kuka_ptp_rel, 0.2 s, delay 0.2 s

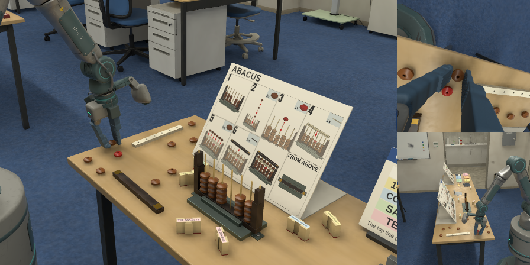R joints -17 23 126 -2 23 99, 474 131 25, 15 3 -99, 97 18 15, 24. Torso joints 46. Base. Camera 54 -1127 709, 44 78 -45, 87 -49 1

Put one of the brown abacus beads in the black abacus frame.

PTP_REL {A1 5.61, A2 -1.35, A3 -1.53, A4 1.80, A5 2.92, A6 -7.12}
GRIP(12.2)
